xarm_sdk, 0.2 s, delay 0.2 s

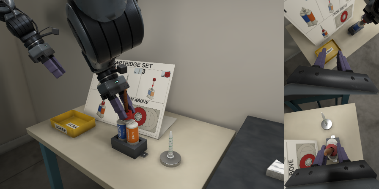R 411 14 944, 4 -50 -87, -100 -8 0, 34. L 371 329 1051, 35 -35 -87, -70 -71 0, 36. Base. Camera -12 -398 1234, 73 59 -36, 62 -79 -4
right.set_servo_cartesian([410.6, 13.7, 944.0, -179.9, -30.1, -85.2])
right.set_gripper_position(308)
left.set_servo_cartesian([370.6, 329.0, 1050.9, 179.9, -29.9, -44.7])
left.set_gripper_position(327)
base.move(0.0, 0.0, 0.0)

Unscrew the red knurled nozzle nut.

right.set_servo_cartesian([412.0, 13.7, 946.0, -179.8, -30.1, -85.2])
right.set_gripper_position(0)
left.set_servo_cartesian([370.8, 328.7, 1050.9, 179.9, -29.9, -44.7])
